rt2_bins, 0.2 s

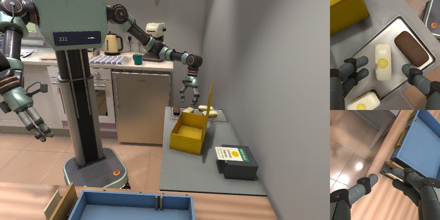R 638 -256 220, 40 33 -86, 92 -11 38, 23, tips 0 -21 145, 12 20 146, -12 20 146. L 476 478 87, 16 -23 -96, -98 -18 -12, 56, tips 0 37 146, 12 -36 147, -12 -36 147. Base. Camera 1226 -259 562, -71 54 -46, 59 81 4

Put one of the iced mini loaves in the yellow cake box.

0 128 128 128 128 128 128 208 128 128 128 128 128 128 128 128 128 133 134 124 102 135 132 140 128 128 128 128 128 128 128 128 128 128 128 128
